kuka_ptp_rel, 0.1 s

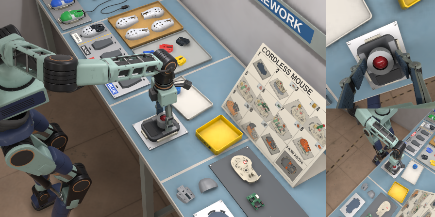R joints 83 70 69 96 -71 68 -166, 433 -345 54, 0 -1 -100, -16 -99 1, 71. Torso joints 386. Camera -140 -1243 1334, 35 56 -75, 85 -53 0

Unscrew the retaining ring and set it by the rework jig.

PTP_REL {A1 -0.32, A2 -0.94, A3 -1.04, A4 -0.03, A5 1.32, A6 -1.00, A7 8.31}
